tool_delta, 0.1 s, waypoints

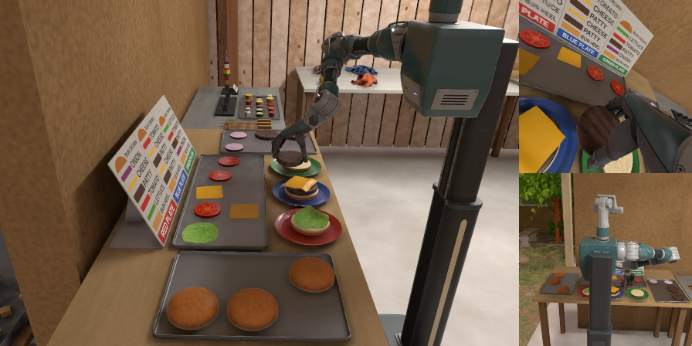R 115 552 1280, -1 100 1, -95 -2 33, 93, tips 15 -8 124, 21 100 125, 4 101 126, -13 97 121, -28 96 107. Base. Camera 639, 1 43 90, 100 -2 0

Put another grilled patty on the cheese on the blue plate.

R568461491501501500486t500514503i499492501m500497500r500498500 B500501500
